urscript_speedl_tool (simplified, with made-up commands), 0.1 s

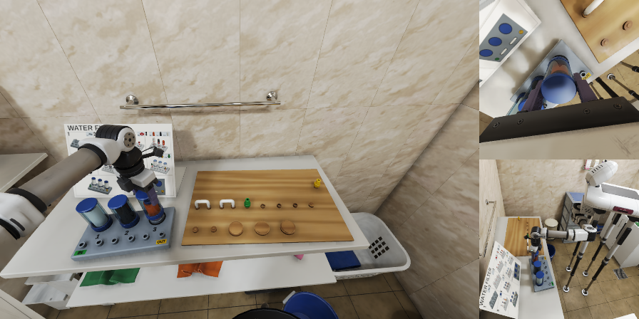R -296 465 379, 1 100 0, 90 -1 -43, 55. Base. Head 20 39. Camera 1428, 0 63 78, 100 0 0

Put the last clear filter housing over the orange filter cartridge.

speedl(in_tool([-0.004, 0.002, 0.022, 0.00, 0.00, 0.00]), a=5)
rq_move(150)
set_base([0.000, 0.000, 0.00])
set_head([0.00, 0.00])
